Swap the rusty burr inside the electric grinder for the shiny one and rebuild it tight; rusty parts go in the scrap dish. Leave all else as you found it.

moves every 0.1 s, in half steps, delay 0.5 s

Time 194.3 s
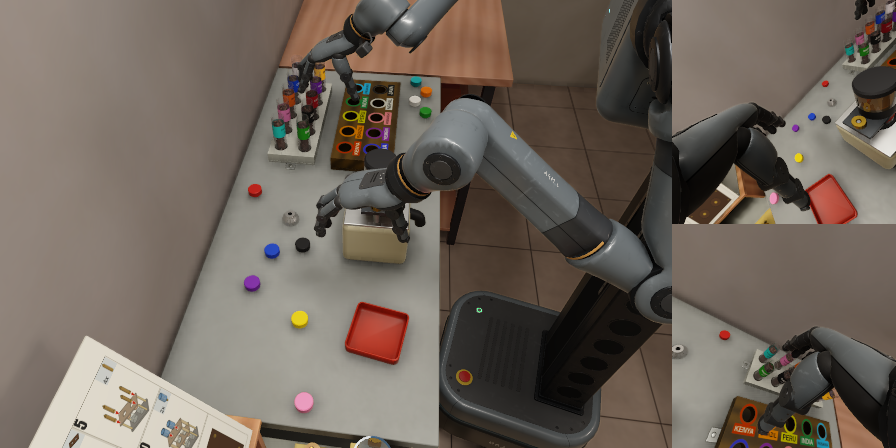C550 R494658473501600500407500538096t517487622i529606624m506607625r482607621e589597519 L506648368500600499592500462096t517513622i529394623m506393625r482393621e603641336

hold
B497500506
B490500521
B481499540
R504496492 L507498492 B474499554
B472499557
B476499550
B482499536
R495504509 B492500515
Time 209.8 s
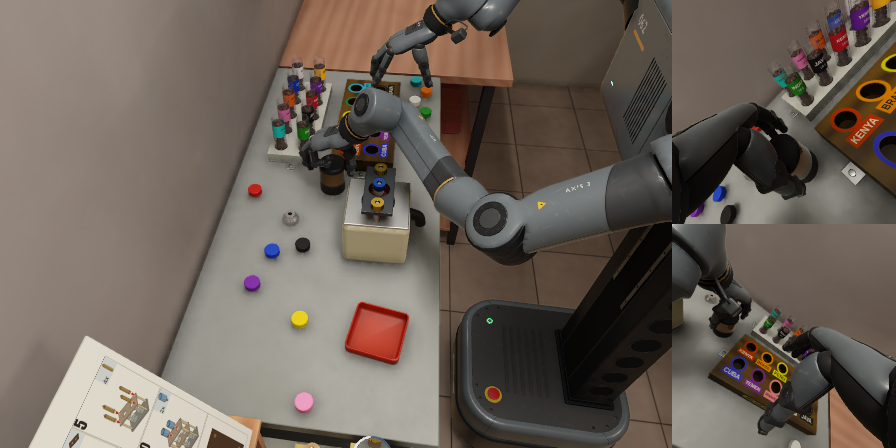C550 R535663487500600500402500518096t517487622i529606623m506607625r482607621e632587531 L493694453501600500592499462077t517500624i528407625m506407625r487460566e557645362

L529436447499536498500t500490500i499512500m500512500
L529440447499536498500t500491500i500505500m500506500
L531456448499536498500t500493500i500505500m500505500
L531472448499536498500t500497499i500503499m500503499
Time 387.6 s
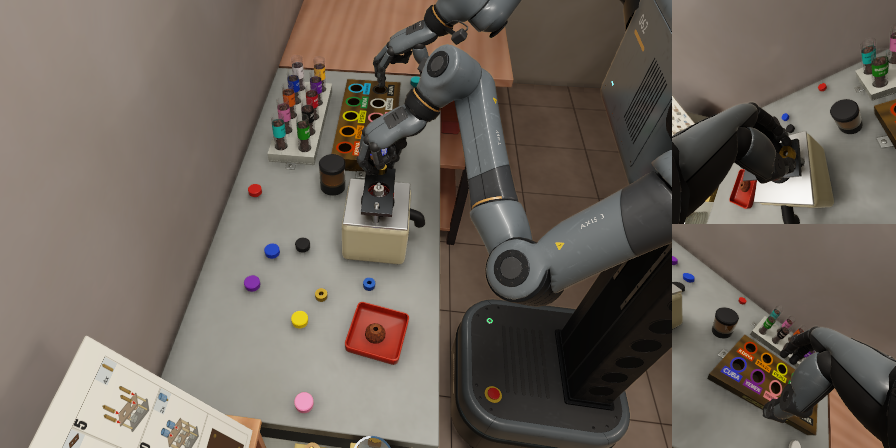C550 R535663487499600500402499519072t517502623i528591625m506591625r487540567e633588531 L517667424500600500597500523016t516469623i525436624m506437624r486457556e563653349

L496504501499576498500
R498500501 L496504501500592500500
L498504501502600499500t503481494m500507497
L498504501502600499500
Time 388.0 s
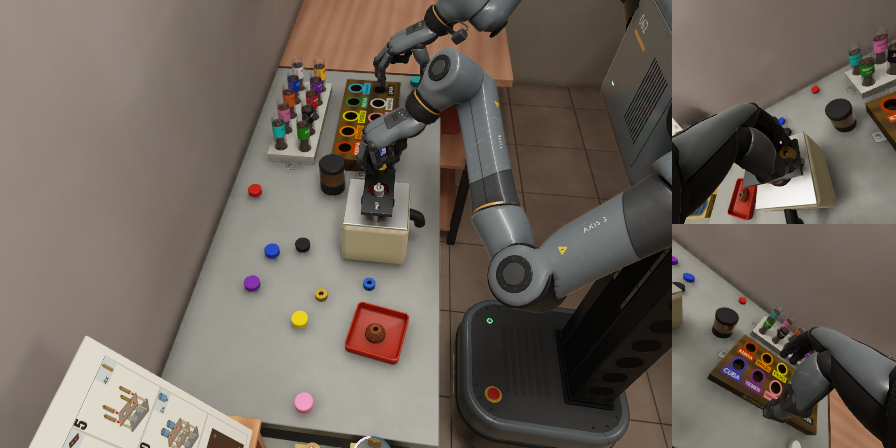C550 R535663487499600500402499519072t517502623i528591625m506591625r487540567e633588531 L517667424500600500600500510016t516469623i525436624m506437624r486457556e563652346

L500504503500600500500
L500504503500600500500
L501504502500600497500
L501504502500600497500
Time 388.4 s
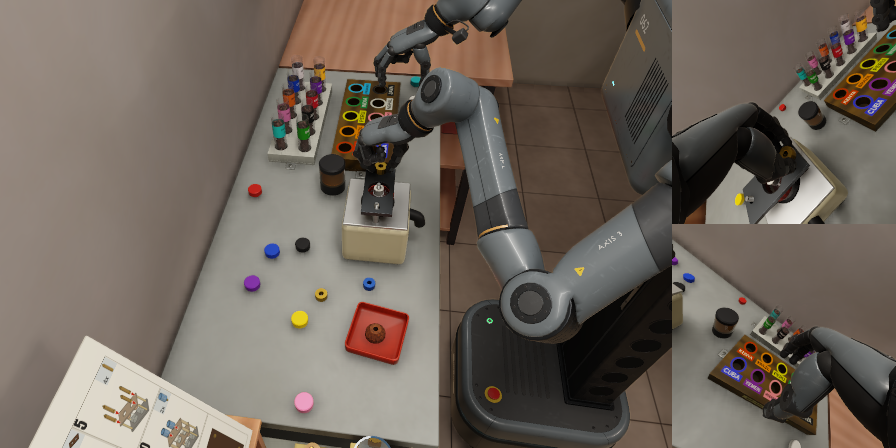C550 R536663487499600500402499519072t517502623i528591625m506591625r487540567e633588531 L517667424500600499588499452016t517470624i525437624m506438624r486457556e563649332

L501504502502602499500
L501504502502602499500e463476550
L503504500500600497500
L503502500499602498500
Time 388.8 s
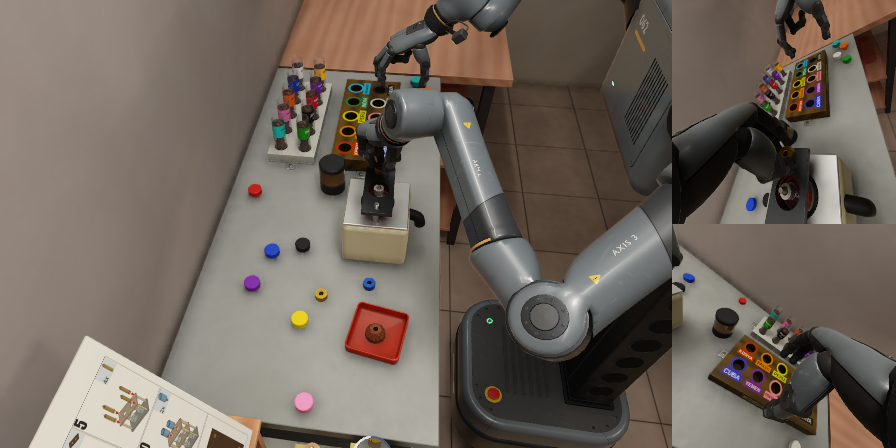C550 R535663487499600500402499519072t517502623i528591625m506591625r487540567e633588531 L517667423500600499533499406016t517470624i525437624m506438624r486457556e560640322

L503502500499602498500
R500500500 L503502498499600498500
L503502498499600498500t501482494m500507498e474456584
L503502498499598498500e472430575
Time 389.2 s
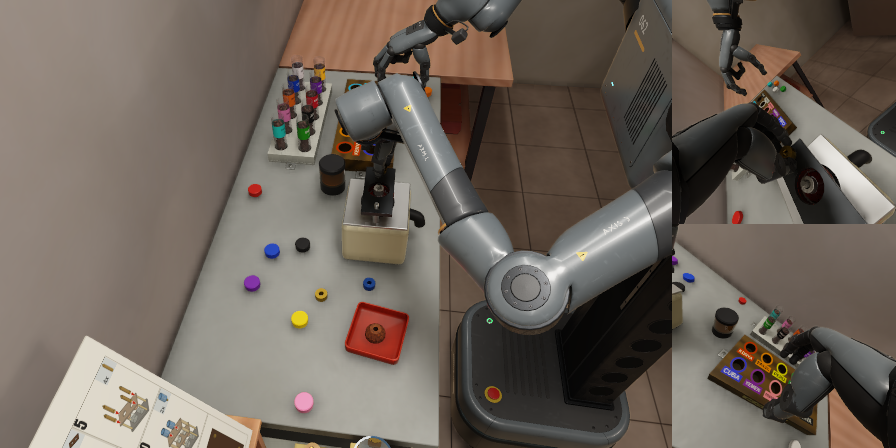C550 R535663487499600500402499519072t517502623i528591625m506591625r487540567e633588531 L517667423499600500460499408016t517470624i525436624m506438624r486457556e552632327

L503502498499584498500e479424557
L502502496499562498500e488442543
L502502496497536500500
hold
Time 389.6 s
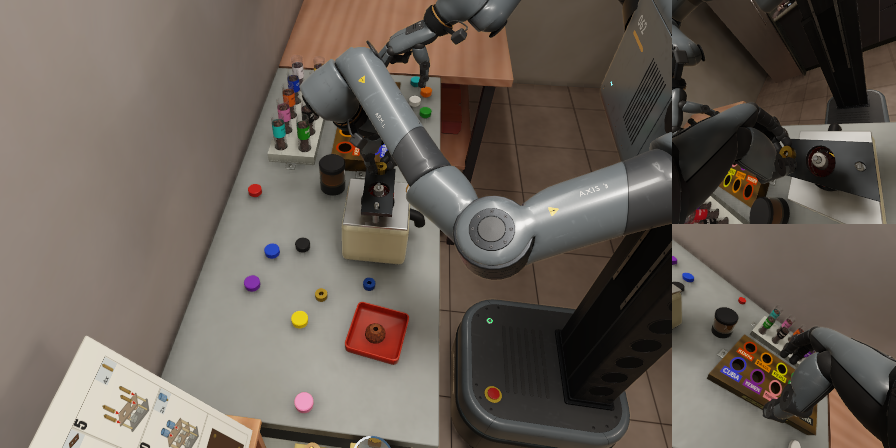C550 R535663487499600500402499519072t517502623i528591625m506591625r487540567e633588531 L517667424499600500409499459016t517470623i525436624m506438624r486457556e545626344

hold
L504502495500494500500t502486496i500505499m500505498e496494495
L504502495500490500500t501495499i500501500m500502500e495488491
L502500496500492500500t501500500i500499500m500499500e497486492
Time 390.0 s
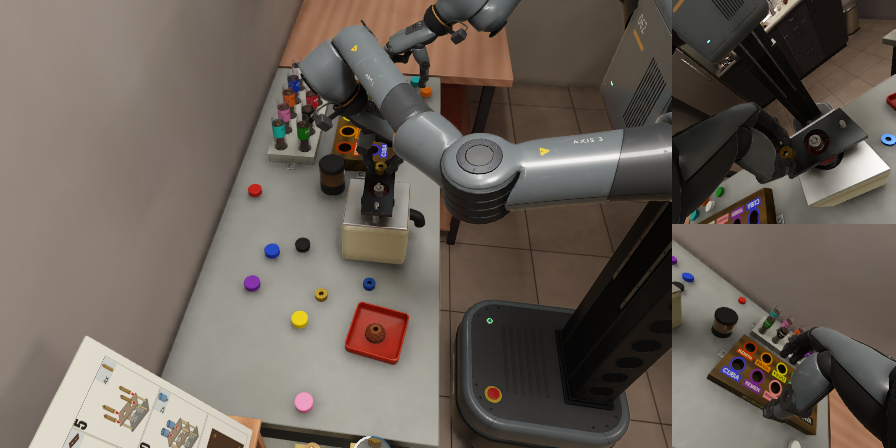C550 R535663488499600500402499519072t517502623i528591625m506591625r487540567e633588531 L517667424499600500401499512016t516470623i525437624m506437624r486457556e540612357

L502498496500492500500t501501500i500498500m500499500e497488492
L502498496500470500500t501501500i500497500m500498500e498496474
L502496499500442500500t501501500m500498500
L503496500500414500500i500499500m500498500
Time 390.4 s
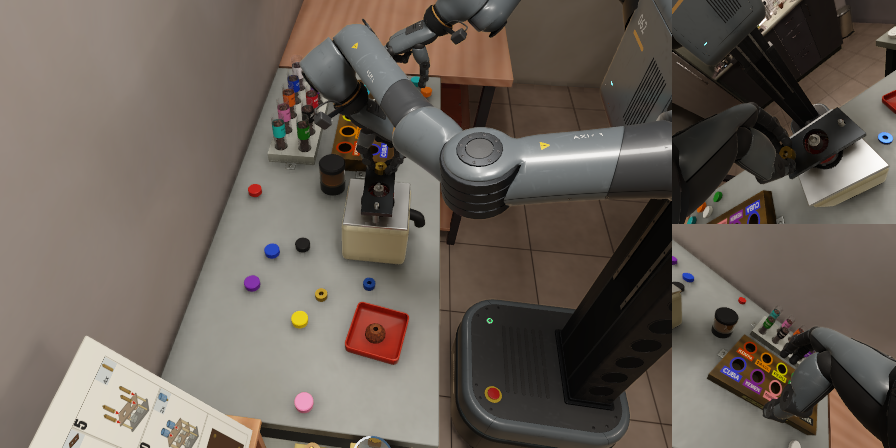C550 R535663487499600500402499519072t517502623i528591625m506591625r487540567e633588531 L517667424499600500401499511017t515470623i525437624m506437624r486457556e540611358

L504496502500398500500i500501500
L501496502503390500500
L501496502503390500500t500501500m500499500r500501503
R501500502 L502498503503392500500i500499500r500501504
